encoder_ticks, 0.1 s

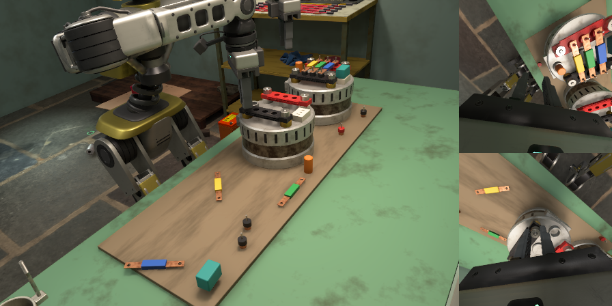R joints 104 26 -92 103 -77 91 -151, 404 -56 992, 1 1 -100, -74 67 0, 19. L joints 110 67 -87 125 -71 102 -69, 330 251 1032, 0 0 -100, 77 -64 1, 29. Torso joints 369. Base. Camera 890 -689 1338, -56 64 -52, 79 61 -10
3234,2340,1000,3216,1173,3079,327,19,3301,2806,1058,3474,1244,3212,1265,29,369,0,0,2048

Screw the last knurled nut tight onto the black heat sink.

3238,2339,992,3217,1175,3074,452,13,3301,2806,1058,3474,1244,3212,1265,30,369,0,0,2048
